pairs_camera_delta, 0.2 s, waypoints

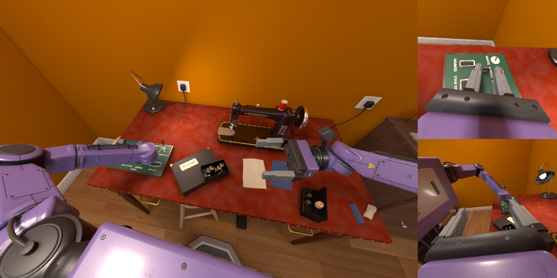R 155 54 423, -100 1 8, 4 -78 63, 94. L -414 54 769, -74 -3 67, 48 -73 49, 28. Base. Camera 694, 0 -63 -78

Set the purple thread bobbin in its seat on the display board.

R: position x=+0 y=+0 z=+0 | L: position x=-3 y=+2 z=+6 rotation rx=+0.0 ry=+0.0 rz=+0.0 | base forward=+0 left=+0 turn_left=+0.0
